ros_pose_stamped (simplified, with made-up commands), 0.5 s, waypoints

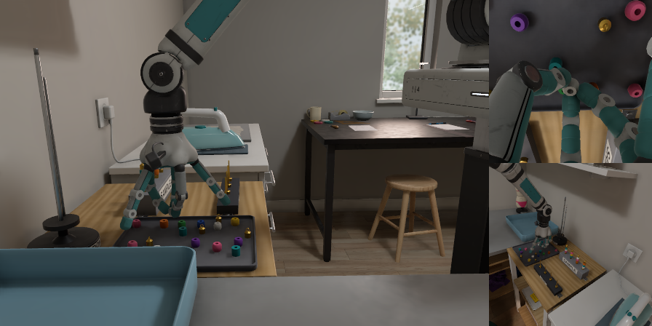R 676 -16 60, 0 0 -100, 42 -91 0, 11, tips 0 -13 146, 98 -32 141, 8 11 145, -8 11 146, -100 -32 140. Base. Camera 632 669 313, -14 -96 -24, -99 15 -2
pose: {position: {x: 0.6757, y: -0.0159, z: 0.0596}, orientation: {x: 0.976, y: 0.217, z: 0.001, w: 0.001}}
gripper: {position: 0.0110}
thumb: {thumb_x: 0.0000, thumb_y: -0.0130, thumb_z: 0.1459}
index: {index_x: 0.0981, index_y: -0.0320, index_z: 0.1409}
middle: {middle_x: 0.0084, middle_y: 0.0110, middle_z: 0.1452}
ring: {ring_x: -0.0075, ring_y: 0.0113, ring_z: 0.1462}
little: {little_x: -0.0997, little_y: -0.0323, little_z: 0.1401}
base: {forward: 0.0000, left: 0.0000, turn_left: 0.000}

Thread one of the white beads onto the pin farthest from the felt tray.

pose: {position: {x: 0.6234, y: -0.1228, z: 0.1154}, orientation: {x: 0.964, y: 0.265, z: 0.000, w: -0.001}}
gripper: {position: 0.0000}
thumb: {thumb_x: 0.0000, thumb_y: -0.0055, thumb_z: 0.1421}
index: {index_x: 0.0923, index_y: -0.0299, index_z: 0.1440}
middle: {middle_x: 0.0045, middle_y: 0.0062, middle_z: 0.1417}
ring: {ring_x: -0.0045, ring_y: 0.0053, ring_z: 0.1422}
little: {little_x: -0.0991, little_y: -0.0325, little_z: 0.1409}
base: {forward: -0.0006, left: 0.0001, turn_left: 0.000}
